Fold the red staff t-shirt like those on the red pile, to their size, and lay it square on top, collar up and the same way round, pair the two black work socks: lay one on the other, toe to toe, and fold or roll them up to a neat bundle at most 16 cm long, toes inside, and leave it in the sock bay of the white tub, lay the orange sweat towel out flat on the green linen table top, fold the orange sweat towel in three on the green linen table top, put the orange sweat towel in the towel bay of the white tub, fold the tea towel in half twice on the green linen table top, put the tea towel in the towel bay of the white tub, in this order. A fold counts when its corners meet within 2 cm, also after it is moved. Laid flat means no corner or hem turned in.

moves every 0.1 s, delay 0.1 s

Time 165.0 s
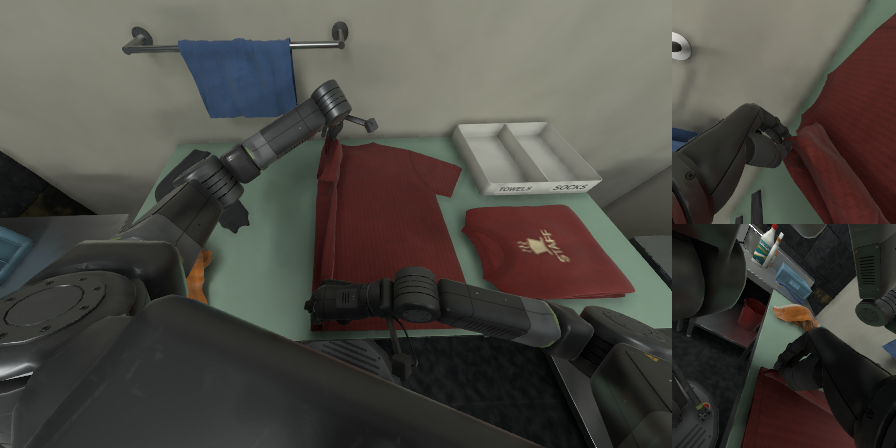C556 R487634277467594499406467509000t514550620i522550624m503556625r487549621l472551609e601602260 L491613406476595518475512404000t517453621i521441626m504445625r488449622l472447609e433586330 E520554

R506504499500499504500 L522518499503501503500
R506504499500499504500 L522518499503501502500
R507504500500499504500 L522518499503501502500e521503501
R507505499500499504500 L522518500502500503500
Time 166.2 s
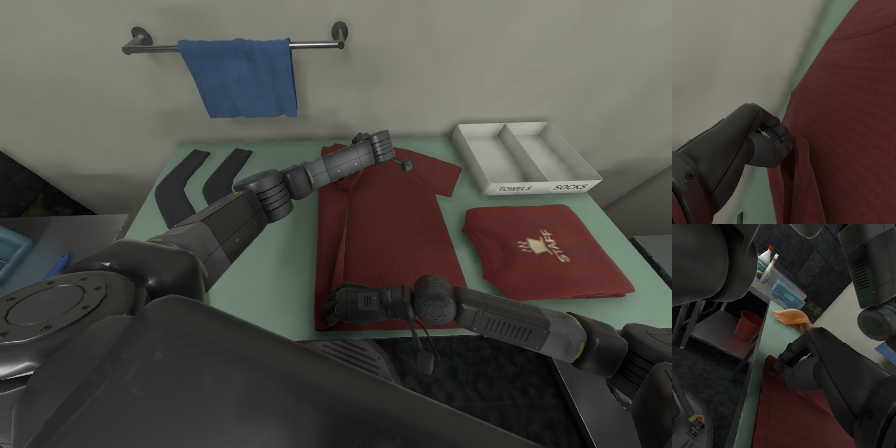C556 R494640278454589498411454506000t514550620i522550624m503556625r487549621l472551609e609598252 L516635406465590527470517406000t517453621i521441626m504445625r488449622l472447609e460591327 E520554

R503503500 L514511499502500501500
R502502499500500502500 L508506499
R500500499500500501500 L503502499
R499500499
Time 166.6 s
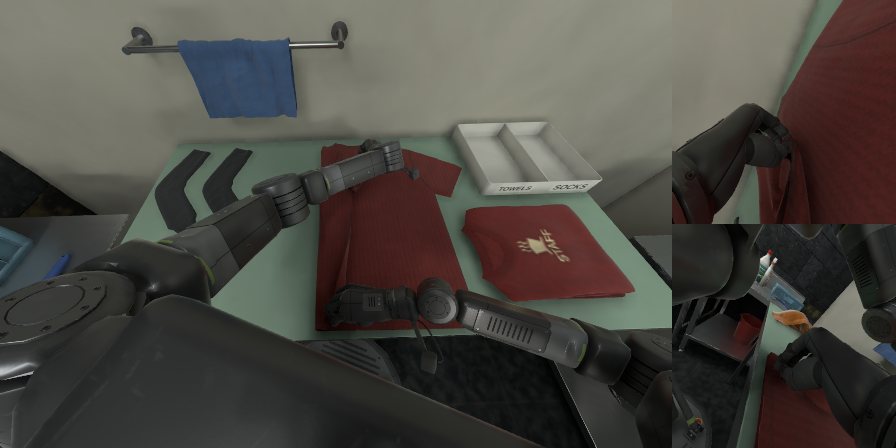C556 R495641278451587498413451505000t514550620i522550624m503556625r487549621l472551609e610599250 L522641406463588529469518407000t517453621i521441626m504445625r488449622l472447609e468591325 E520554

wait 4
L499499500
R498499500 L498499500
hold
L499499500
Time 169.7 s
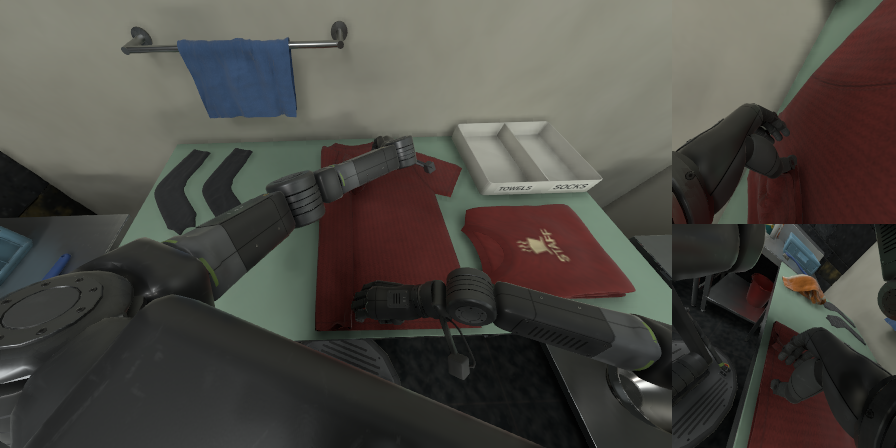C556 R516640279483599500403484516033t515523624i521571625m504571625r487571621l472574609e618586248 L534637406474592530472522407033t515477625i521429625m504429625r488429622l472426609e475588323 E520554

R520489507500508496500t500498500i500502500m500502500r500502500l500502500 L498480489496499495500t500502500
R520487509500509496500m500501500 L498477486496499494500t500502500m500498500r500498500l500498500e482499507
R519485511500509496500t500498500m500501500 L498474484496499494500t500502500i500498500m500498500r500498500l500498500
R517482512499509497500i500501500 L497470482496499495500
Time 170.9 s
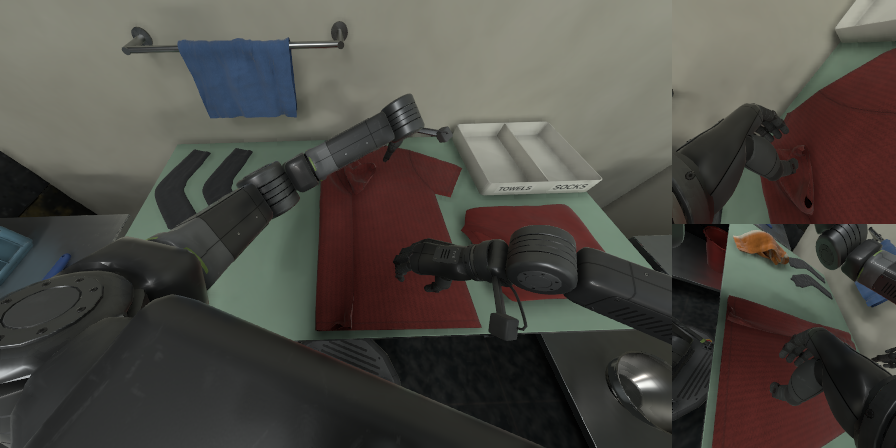C556 R538620294498600500413498549042t515518624i521575625m504576625r487576621l472578609e626569242 L533613391490598517477514404042t515482625i521425625m504424625r487424622l472422609e461588328 E520554

R503487508500504498500
R501493503
hold
R499499500
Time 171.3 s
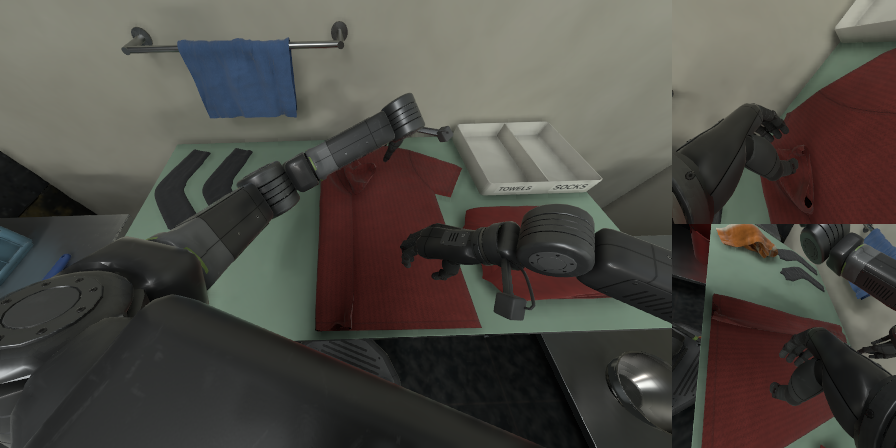C556 R540615298500600500416500554043t515518624i521576625m504576625r487576621l472578609e626566244 L533613391490598517477514404042t515482625i521425625m504424625r487424622l472422609e461588328 E520554

hold
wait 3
B502495500
B506485500
B511474500
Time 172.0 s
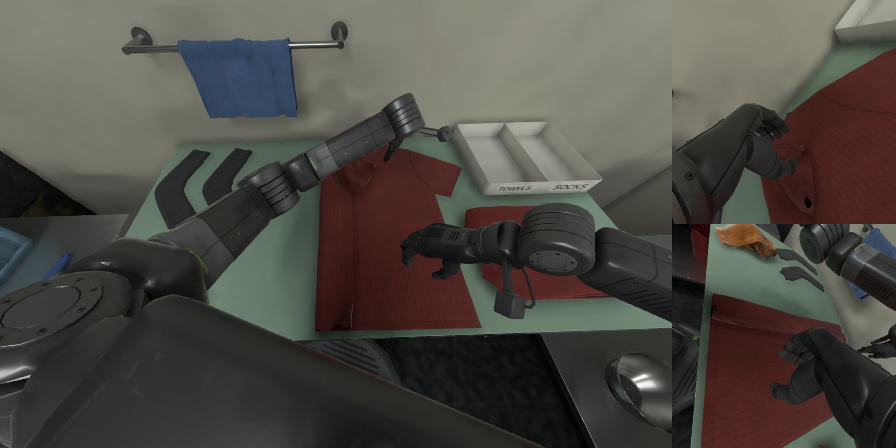C556 R541615299501600500416500554043t515518624i521576625m504576625r487576621l472578609e627566244 L534613391490598517477514404042t515482625i521425625m504424625r487424622l472422609e462588328 E520554

B515464500
B518455501
B521448501
B523443501
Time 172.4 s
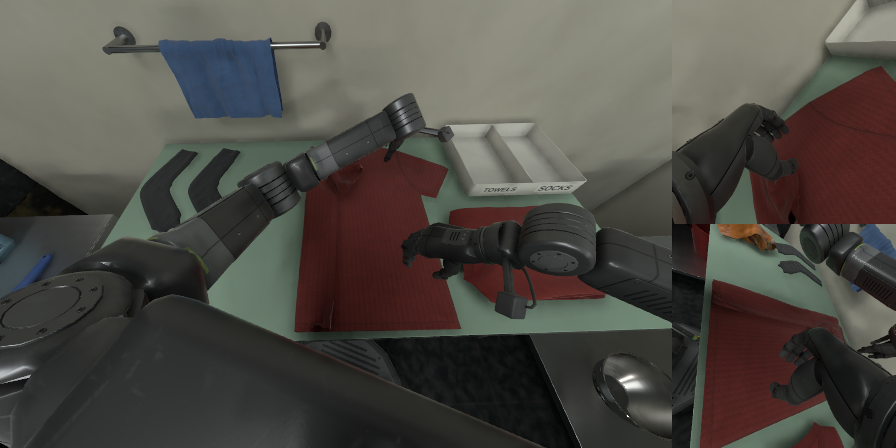C556 R541615299501600500416501554043t515518624i521576625m504576625r487576621l472578609e627566244 L534613391490598517477514404042t515482625i521425625m504424625r487424622l472422609e463588328 E520554

B524441500
B525439501
B526438501
R499499499 B524441501
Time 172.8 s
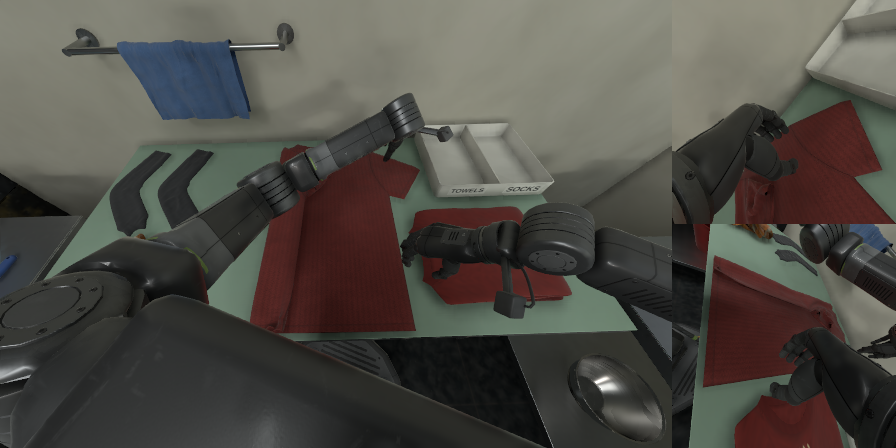C556 R540615299501600500416500554043t515518624i521576625m504576625r487576621l472578609e626566244 L533613391490598517477514404042t515482625i521425625m504424625r487424622l472422609e462588328 E520554

L500499499 B522446500
B519452500
B516461500
B512470501
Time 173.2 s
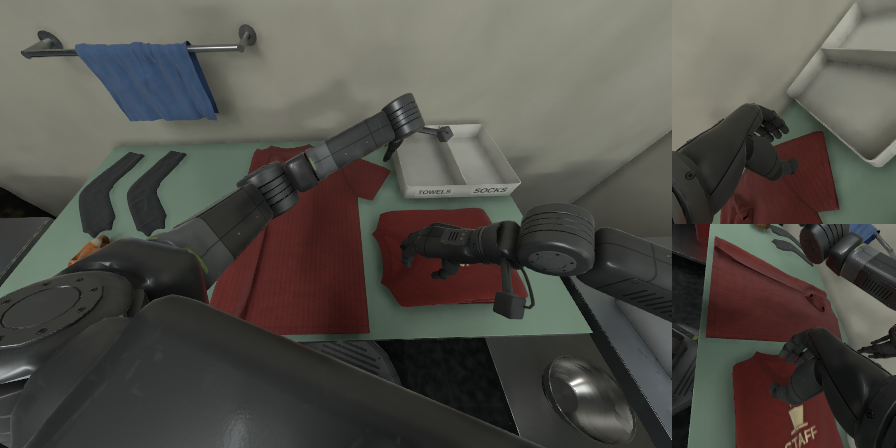C556 R540615299500600500416500554043t515518624i521576625m504576625r487576621l472578609e625566244 L533613391490598517477514404042t515482625i521425625m504424625r487424622l472422609e460588328 E520554

B508480501
B504491500
hold
hold
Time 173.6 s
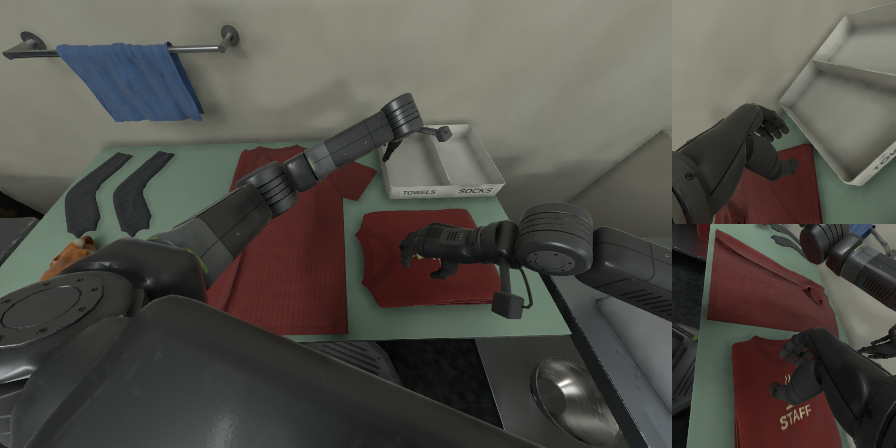C556 R539615299500600500416500554043t515518624i521576625m504576625r487576621l472578609e624566245 L532613391490598517477514404042t515482625i521425625m504424625r487424622l472422609e459588328 E520554

hold
hold
hold
hold
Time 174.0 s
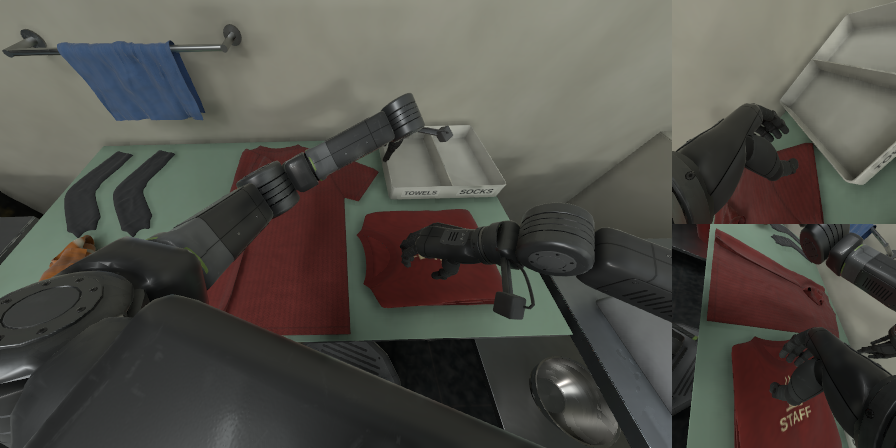C556 R540615298501600500416500554043t515518624i521576625m504576625r487576621l472578609e626566244 L533613391490598517477514404042t515482625i521425625m504424625r487424622l472422609e462588328 E520554

hold
hold
R494499497500499500500 L497499501500499499500
R489499494500497500500 L496501503499498499500
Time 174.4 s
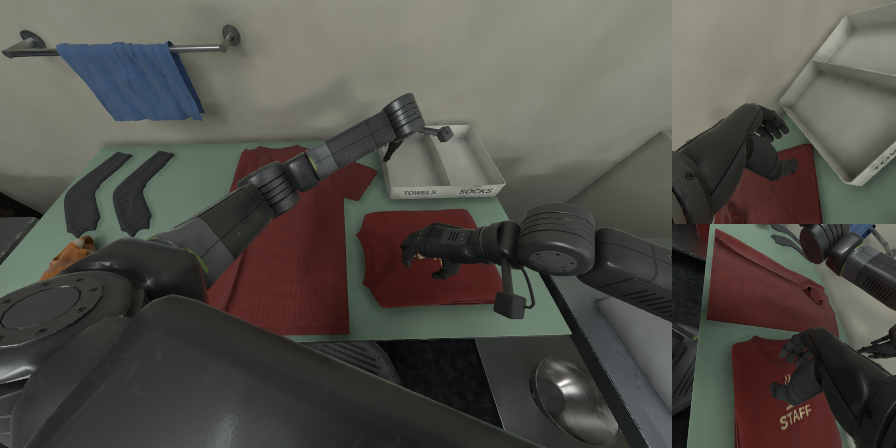C556 R540615299500600500416500554043t515518624i521576625m504576625r487576621l472578609e626566244 L533613391490598517477514404042t515482625i521425625m504424625r487424622l472422609e461588328 E520554

R478501489500494500500 L494504506498495498500
R470503485500491500500t500501500 L492506508497493498500
R463505483500489500500t500500501 L490509510496491497500
R461507481500488500500r500499500l500499500 L489511511496490496500
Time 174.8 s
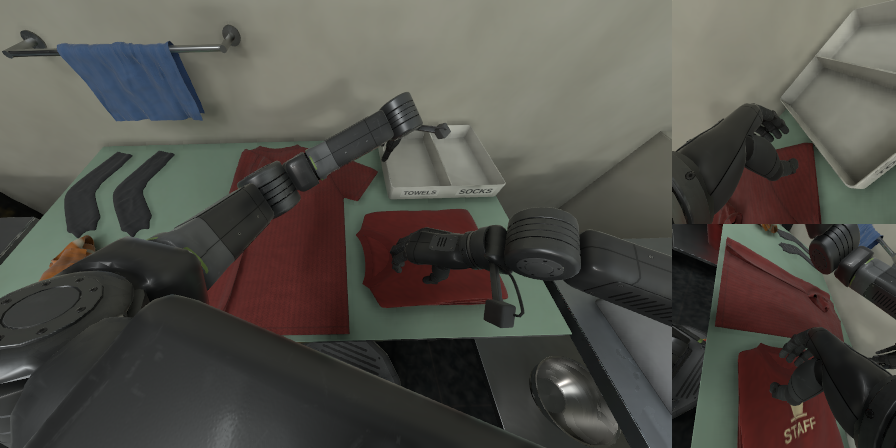C556 R533616295500600500412500548043t515518624i521576625m504576625r487576621l472578609e624568249 L532614393491599514483512402042t515482625i521425625m504424625r487424622l472422609e462588328 E520554

R461510481500487500500i500499500m500499500 L490513511496490496500
R463512481500487500500t500501499i500501500m499500500 L490515510496490496500
R465514482500488500500t500501499i500499500m500499500 L492517509496490496500
R466516482500488500500t500501499i500501500m500501500 L492519508496490496500
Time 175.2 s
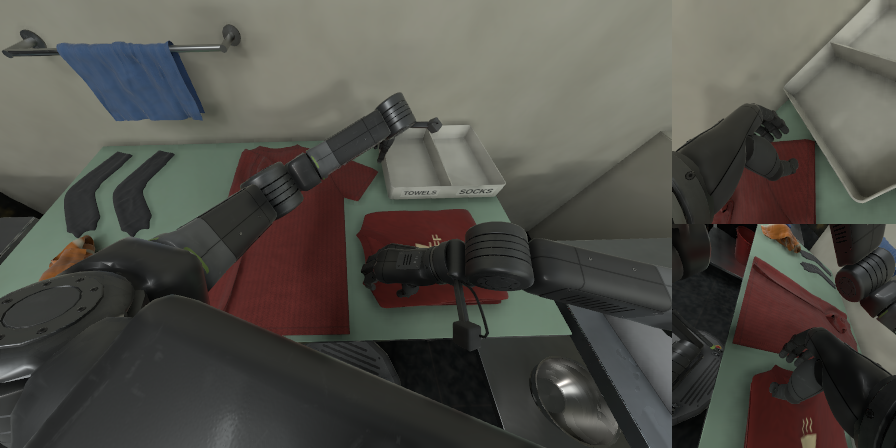C556 R519619288500600500405500533042t515518625i521575625m504575625r487575621l472577609e617573260 L528619397494600507496507400042t515482625i521425625m504424625r487424622l472422609e463588328 E520554

R468518483500487500500t500505500i500498500m500499500 L494519508497490497500
R471518484500487500500t500501500r500499500l501499500 L494519507497490497500
R472521485500488500500t500504500i500498500m500498500 L495521507497492497500
R474524486500490500500t500499500e478517514 L496523506498495498500
